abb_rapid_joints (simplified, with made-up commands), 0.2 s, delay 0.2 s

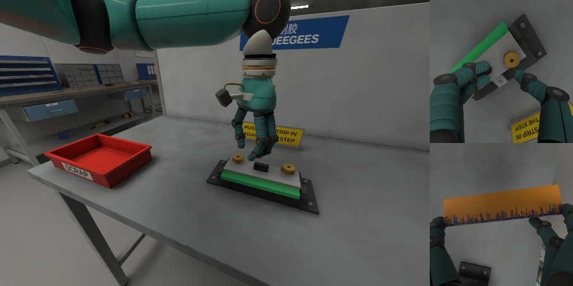R joints 96 38 -82 96 -110 101 45, 508 -125 167, 30 -42 -86, -84 -54 -3, 126, tips 0 -88 138, 12 87 138, -12 51 150. L joints 70 57 -59 104 81 -92 -53, 449 199 103, -1 0 -100, 39 92 0, 35, tips 0 27 145, 12 -25 147, -12 -25 146. Torso joints 483. Base. Head 41 27. Camera 177 61 268, 67 59 -46, 66 -75 0
T_ROB_R: MoveAbsJ [96.2,37.8,-82.4,95.8,-110.2,101.4,44.8], v10, fine, tool0;
T_ROB_R: g_MoveTo 126.1;
T_ROB_R: Set_thumb [0.0,-87.8,137.6];
T_ROB_R: Set_index [11.5,87.3,138.3];
T_ROB_R: Set_middle [-11.5,51.3,150.1];
T_ROB_L: MoveAbsJ [69.9,57.0,-59.3,103.9,80.9,-91.7,-53.2], v10, fine, tool0;
T_ROB_L: g_MoveTo 34.7;
T_ROB_L: Set_thumb [0.0,26.7,145.4];
T_ROB_L: Set_index [11.5,-25.4,146.9];
T_ROB_L: Set_middle [-11.5,-24.8,146.1];
Set_torso [483.1];
Set_base [0.0,0.0,0.0];
Set_head [41.5,27.4];

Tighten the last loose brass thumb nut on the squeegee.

T_ROB_R: MoveAbsJ [96.4,37.9,-82.3,96.0,-110.2,101.5,44.9], v10, fine, tool0;
T_ROB_R: g_MoveTo 125.4;
T_ROB_R: Set_thumb [0.0,-74.0,144.3];
T_ROB_R: Set_index [11.5,67.8,146.7];
T_ROB_R: Set_middle [-11.5,51.0,150.5];
T_ROB_L: MoveAbsJ [71.0,51.8,-58.5,100.6,79.6,-93.7,-2.8], v150, fine, tool0;
T_ROB_L: g_MoveTo 34.3;
T_ROB_L: Set_thumb [0.0,26.6,145.6];
T_ROB_L: Set_index [11.5,-24.7,146.2];
T_ROB_L: Set_middle [-11.5,-25.3,146.0];
Set_base [-0.1,0.0,0.0];
Set_head [41.3,27.3];
